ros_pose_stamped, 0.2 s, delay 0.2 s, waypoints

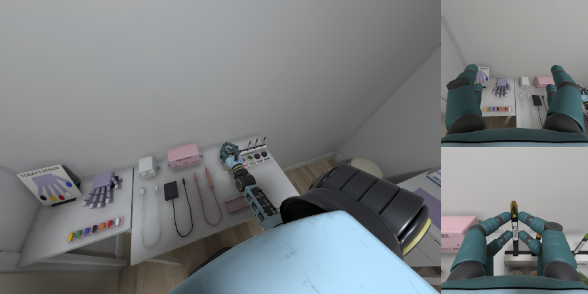R 515 -333 945, 97 -22 -6, -22 -97 0, 8, tips 19 -12 131, 19 12 131, -19 14 131, -19 -11 131. L 437 318 1330, 88 -31 -37, -27 -95 14, 112, tips 19 66 131, 19 -66 131, -19 -66 131, -19 66 131. Base. Head -33 50. Camera 117 -40 1535, 54 -35 -76, -54 -84 0
right_pose: {position: {x: 0.5148, y: -0.3328, z: 0.9446}, orientation: {x: 0.723, y: -0.083, z: 0.682, w: 0.075}}
right_gripper: {position: 0.0084}
right_thumb: {thumb_x: 0.0185, thumb_y: -0.0122, thumb_z: 0.1307}
right_index: {index_x: 0.0186, index_y: 0.0124, index_z: 0.1309}
right_middle: {middle_x: -0.0186, middle_y: 0.0138, middle_z: 0.1307}
right_ring: {ring_x: -0.0186, ring_y: -0.0109, ring_z: 0.1313}
left_pose: {position: {x: 0.4370, y: 0.3185, z: 1.3304}, orientation: {x: 0.823, y: -0.076, z: 0.546, w: 0.137}}
left_gripper: {position: 0.1117}
left_thumb: {thumb_x: 0.0186, thumb_y: 0.0661, thumb_z: 0.1310}
left_index: {index_x: 0.0186, index_y: -0.0661, index_z: 0.1310}
left_middle: {middle_x: -0.0186, middle_y: -0.0661, middle_z: 0.1310}
left_ring: {ring_x: -0.0186, ring_y: 0.0662, ring_z: 0.1310}
base: {forward: 0.0000, left: 0.0000, turn_left: 0.000}
head: {pan: -0.568, tilt: 0.870}

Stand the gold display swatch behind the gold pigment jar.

right_pose: {position: {x: 0.5255, y: -0.3362, z: 0.9397}, orientation: {x: 0.702, y: -0.082, z: 0.703, w: 0.081}}
right_gripper: {position: 0.0057}
right_thumb: {thumb_x: 0.0185, thumb_y: -0.0113, thumb_z: 0.1301}
right_index: {index_x: 0.0186, index_y: 0.0108, index_z: 0.1302}
right_middle: {middle_x: -0.0186, middle_y: 0.0126, middle_z: 0.1300}
right_ring: {ring_x: -0.0186, ring_y: -0.0099, ring_z: 0.1305}
left_pose: {position: {x: 0.4365, y: 0.3179, z: 1.3306}, orientation: {x: 0.823, y: -0.076, z: 0.546, w: 0.137}}
base: {forward: -0.0003, left: 0.0006, turn_left: 0.000}
